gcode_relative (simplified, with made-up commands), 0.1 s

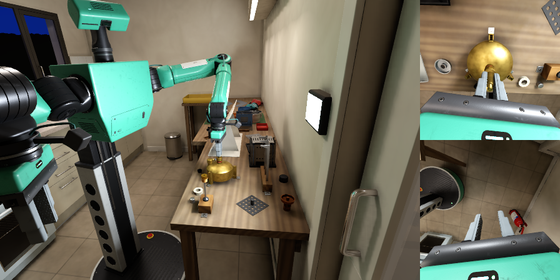R 424 -552 325, 0 -1 -100, 61 -79 0, 34. L 465 177 135, 0 0 -100, 9 -100 0, 13. Base. Camera 789 -705 566, -36 86 -36, 93 37 -5

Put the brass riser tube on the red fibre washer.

T2 G91 G1 X0.0 Y0.0 Z0.0 A0.1 B-0.1 C-12.0 S0.0
